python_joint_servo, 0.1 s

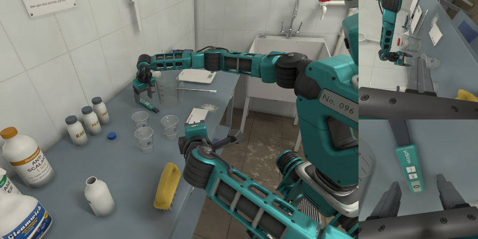R joints 71 70 -68 48 -111 77 -132, 450 -701 931, 10 -29 -95, 94 34 0, 66. L joints 84 9 -86 78 -32 48 -153, 403 -193 1087, -37 -88 -30, -1 33 -95, 0. Torso joints 200. Camera 605 235 1469, -27 -76 -59, -92 38 -7
right.servo_j([1.247, 1.224, -1.186, 0.833, -1.939, 1.342, -2.297])
right.gripper.move(0.066)
left.servo_j([1.474, 0.162, -1.495, 1.354, -0.553, 0.845, -2.665])
left.gripper.move(0.000)
torso.move(0.200)

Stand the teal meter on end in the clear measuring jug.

right.servo_j([1.242, 1.223, -1.186, 0.831, -1.936, 1.337, -2.298])
